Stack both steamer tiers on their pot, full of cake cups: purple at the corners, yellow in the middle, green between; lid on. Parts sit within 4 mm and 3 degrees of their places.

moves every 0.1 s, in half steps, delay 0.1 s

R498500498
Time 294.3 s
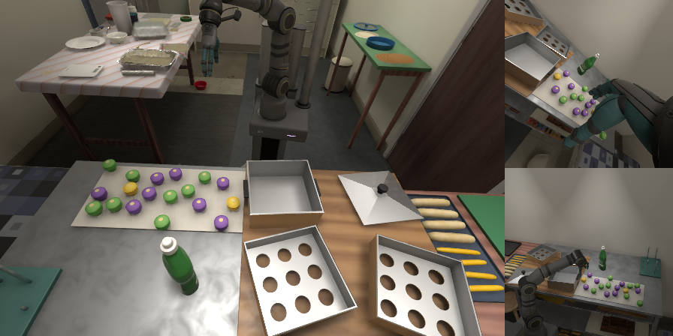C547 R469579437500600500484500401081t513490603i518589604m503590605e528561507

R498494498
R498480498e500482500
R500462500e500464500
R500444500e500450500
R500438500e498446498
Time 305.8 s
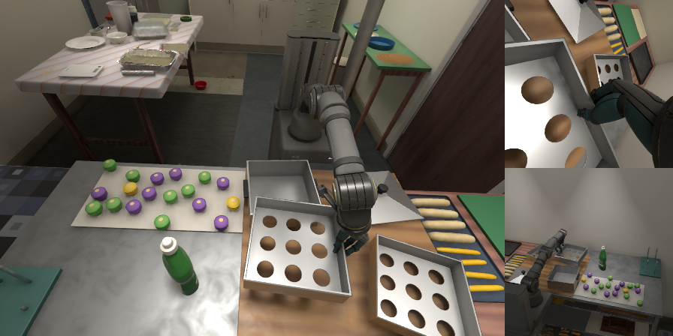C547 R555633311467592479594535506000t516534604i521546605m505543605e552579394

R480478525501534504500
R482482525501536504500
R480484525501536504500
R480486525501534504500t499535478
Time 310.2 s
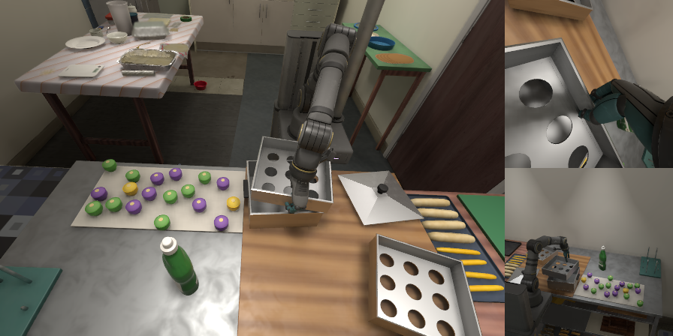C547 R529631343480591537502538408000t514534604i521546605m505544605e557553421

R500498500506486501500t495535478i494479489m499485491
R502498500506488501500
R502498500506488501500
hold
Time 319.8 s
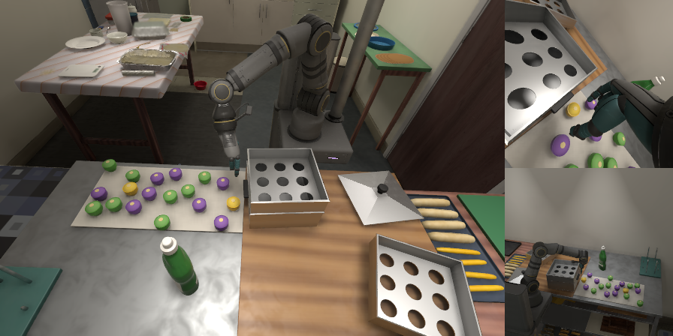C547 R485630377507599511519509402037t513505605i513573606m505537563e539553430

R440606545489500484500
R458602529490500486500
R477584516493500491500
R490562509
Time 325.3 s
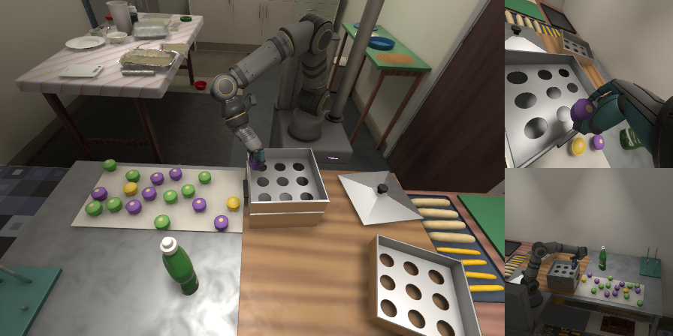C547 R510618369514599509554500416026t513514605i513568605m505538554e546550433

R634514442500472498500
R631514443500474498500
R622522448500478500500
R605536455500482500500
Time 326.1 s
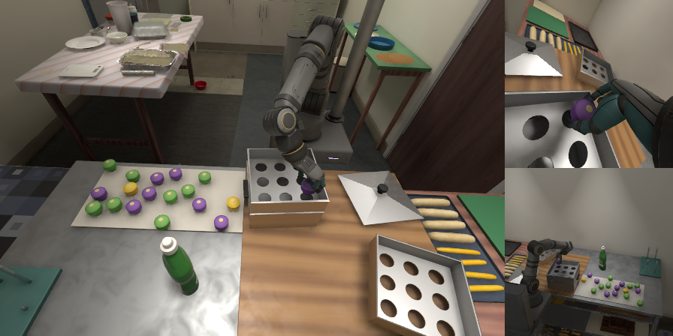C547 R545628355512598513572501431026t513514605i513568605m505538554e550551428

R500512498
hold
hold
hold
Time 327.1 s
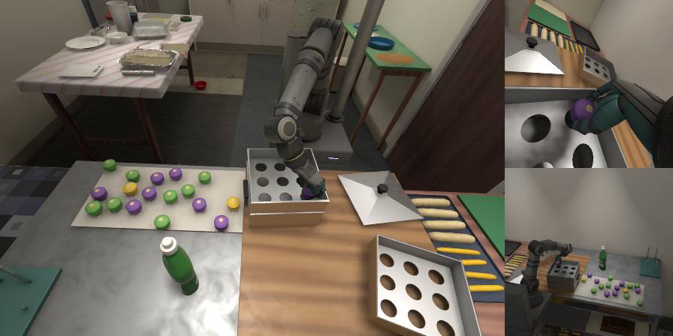C547 R545632355512599512573500431026t513514605i513568605m505538554e550552427

R500530502
R500524500
R500516500
hold
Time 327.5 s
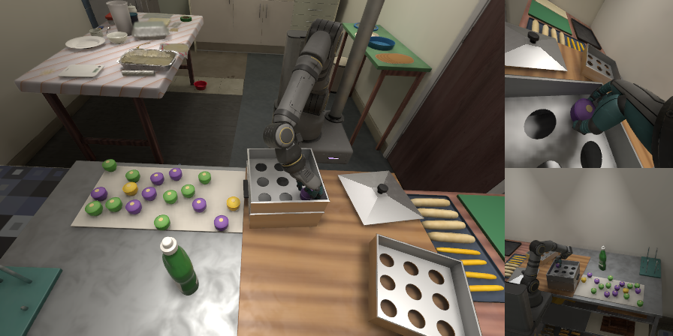C547 R545637355512599512573500432026t513514605i513568605m505538554e549552425

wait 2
Rt500504500i500497500
Rt500499500i500499500
Ri500501500
Rt500498500i500502500
Rt500498500i500502500
Rt500497500i500503500
Rt500493500i500505500m500499503
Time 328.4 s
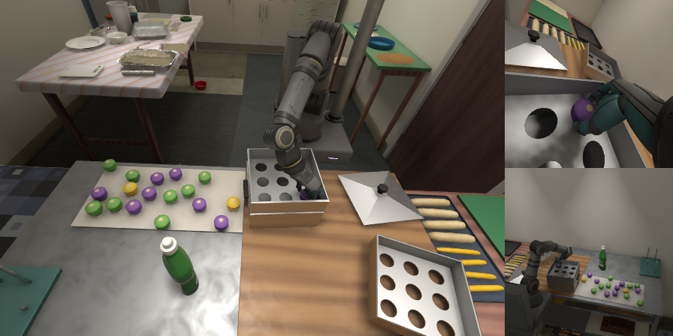C547 R545638355512599512573500432030t513511605i513571605m505538554e549552425

Ri500503500m500499505
Rm500499506
Rm500500505
R498490500
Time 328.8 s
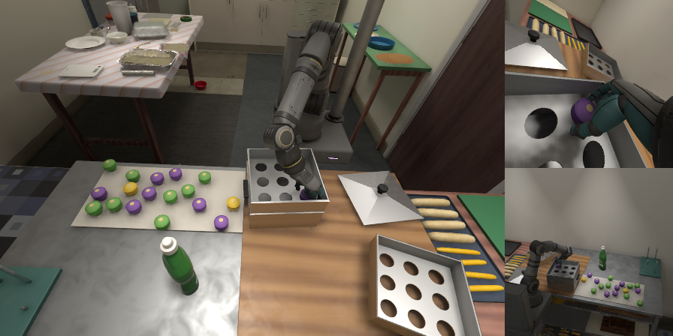C547 R545638355512599512573500432037t513506605i513574605m505536560e549552425

R498472500m500500502
R494446499
R488420500500502500500
R462418496500506502500
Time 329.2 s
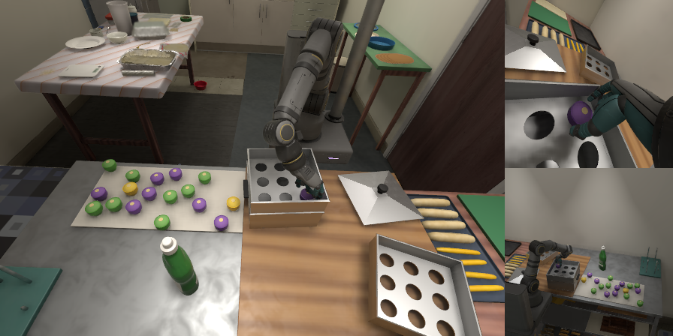C547 R544630355512599512573500431037t513505605i513574605m505536562e550551428

R421438487498514502500
R386464479497520504500
R367482473495524505500
R361490472495526507500
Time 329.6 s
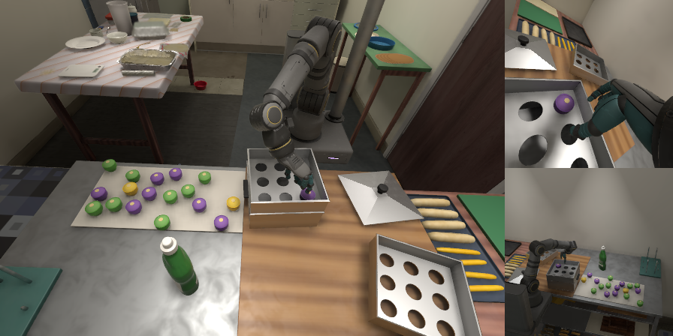C547 R529622352511599510566500425037t513505605i513574605m505536562e547552426

R360494474495528507500
R358498474495530507500
R358502474494532509500
R363516473494532509500
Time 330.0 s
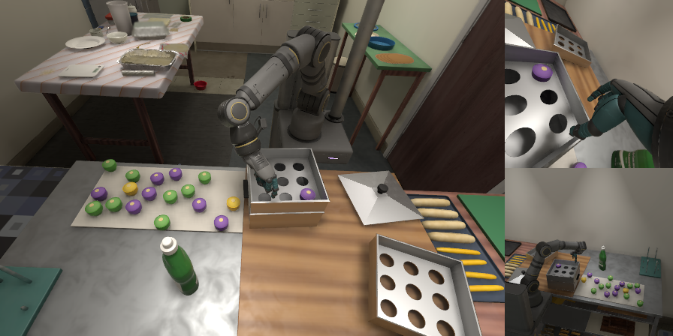C547 R505621348508600505553500415037t513505605i513574605m505536562e538558420

R370538476494532509500e450548461
R386566479494530509500
R406594482496530510500
R433610487496526510500
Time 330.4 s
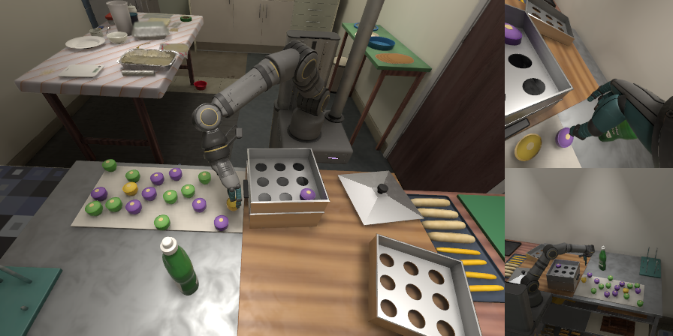C547 R486630344504600502537500407037t513505605i513574605m505536562e530566414

R457614491499522508500
R479600494499516506500
R490578498499512506500
R498550500
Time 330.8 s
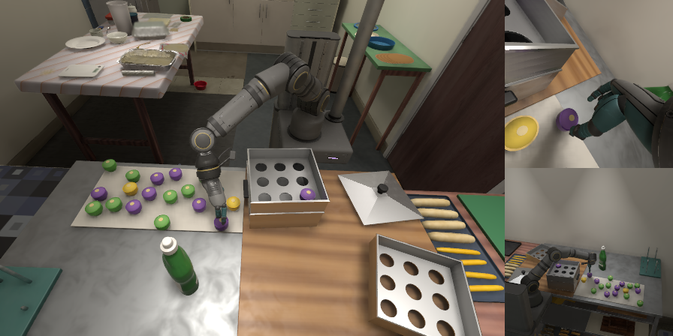C547 R480647343501600501527500404037t513505605i513574605m505536562e527571411

R500528500
hold
hold
hold
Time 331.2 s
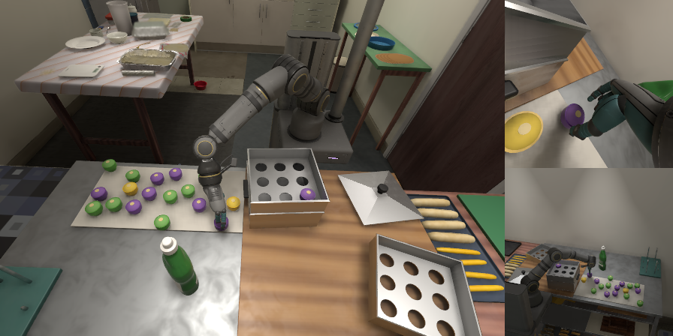C547 R480651343500600500525500403037t513505605i513574605m505536562e526572411

hold
R502514500
R502528502
R502540502
R500540502
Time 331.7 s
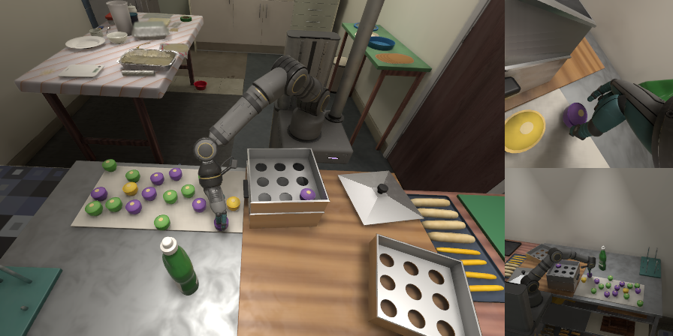C547 R480654343500600500525500403037t513505605i513574605m505536562e526573411

R500532500
R500520500
hold
hold
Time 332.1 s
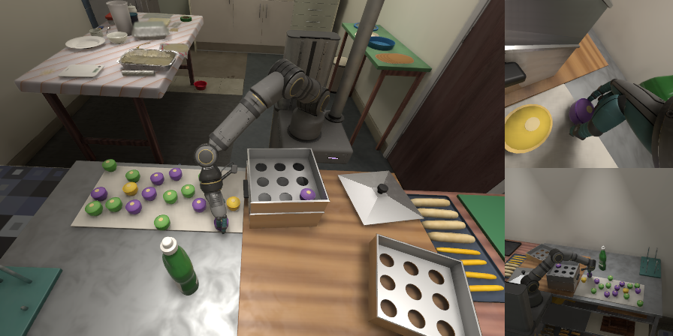C547 R480659343500600500525500403037t513505605i513574605m505536562e524575410

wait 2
Rt500503500i500495500
hold
Rt500503500i500495500
Rt500503500i500495500
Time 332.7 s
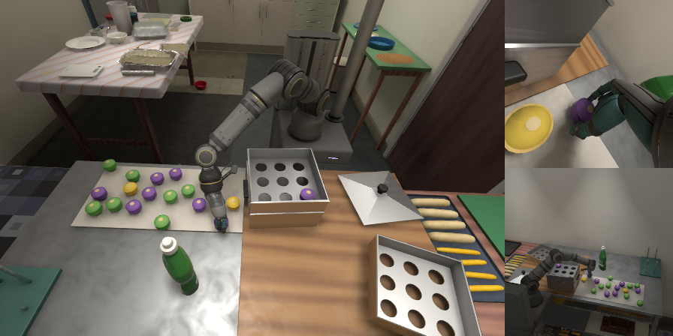C547 R480659343500600500526500403033t513507605i513570605m505536562e524575410

Rt500503500i500495500
Rt500503500i500495500
Rt500504500i500495500
Rt500503500i500497500
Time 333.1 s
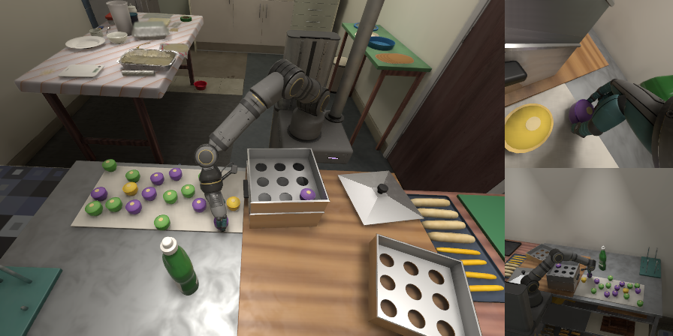C547 R480659343500600500526500403028t513510605i513565605m505536562e524575410

Rt500507499i501494499m500500498
Rm500500497
R500494498t500508499i501493499
R500484498m500500497
R502466500
R502444500500498500500i500492499m500500497
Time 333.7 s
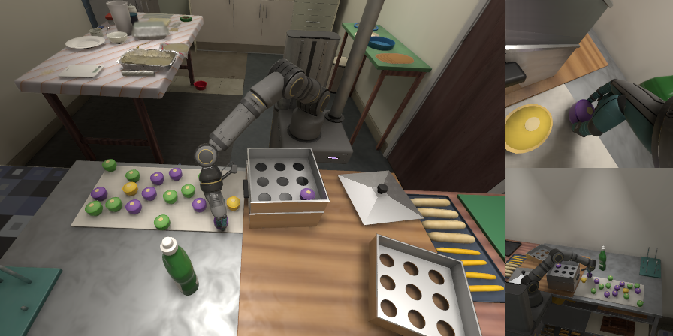C547 R480657343500600500526500403027t513511604i513564605m505536558e525574410

R506420501500494500500
R512398502500490500500
R523386506500488500500m500501498
R535380510500486500500
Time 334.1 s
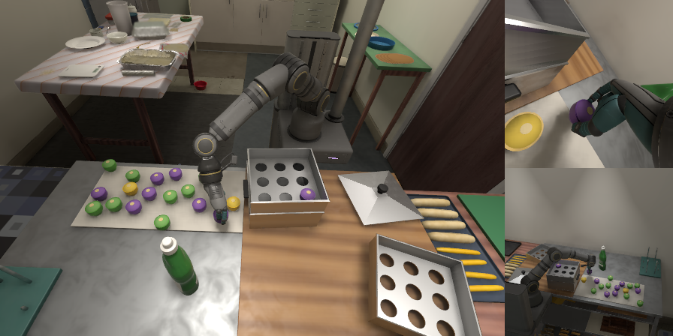C547 R481644343499600500529500404027t513511604i512564605m505536556e528568413

R550384515500484498500
R566392519500482498500
R583406524500482498500
R597420529500482500500
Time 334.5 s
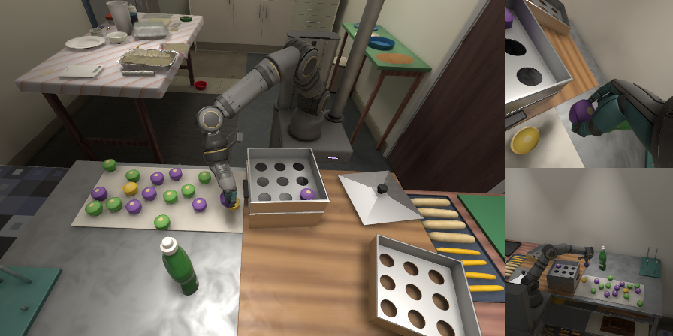C547 R490626346500600500538500407028t513511604i512564605m505537555e536559420

R604448532500482500500
R606486532502482500500
R591524528502484498500
R562556519502488498500
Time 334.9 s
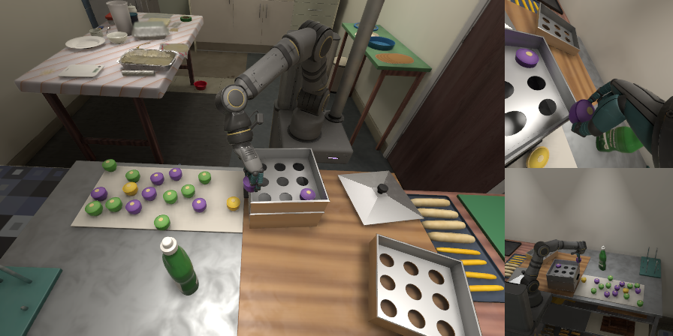C547 R506618351499600500547500411028t513511604i512564605m505537555e545552428

R533566510500492498500
R514558502
R504540501500498500500
R500522500500498500500
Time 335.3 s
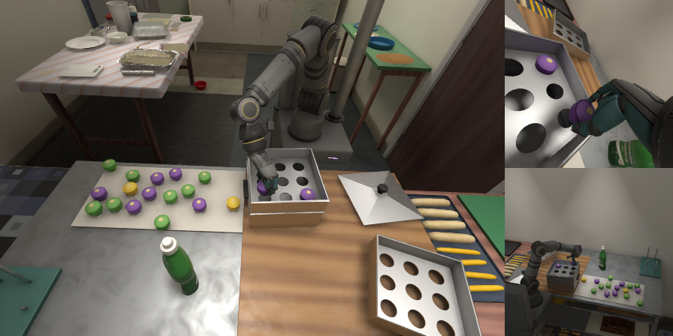C547 R512628353500600500550500414028t513511604i512564605m505537555e545552428

R500510500
hold
hold
hold
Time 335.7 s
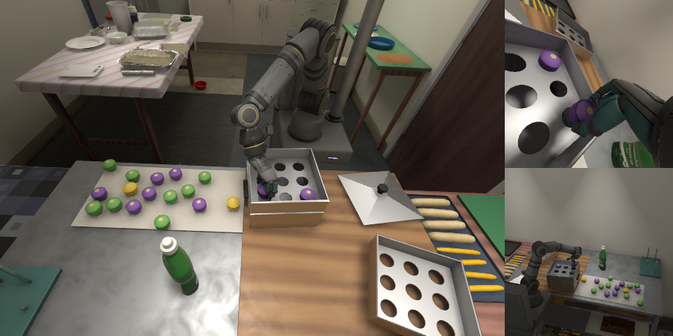C547 R513630353500600500551500414028t513511604i512564605m505537555e544552427

R502512500
R502526500
R504534501
R502536500
R502532500
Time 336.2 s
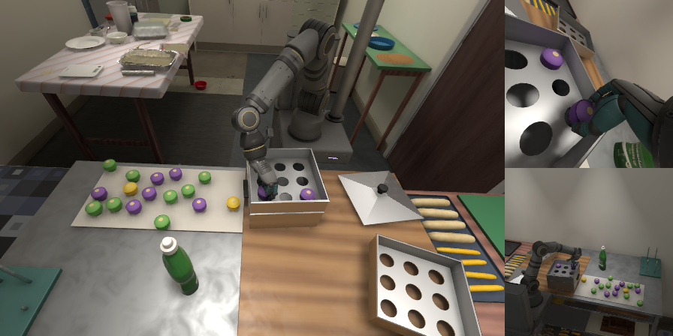C547 R513634353500600500551500414028t513511604i512564605m505537555e544553426

R500526500
R498516500
hold
R500504500
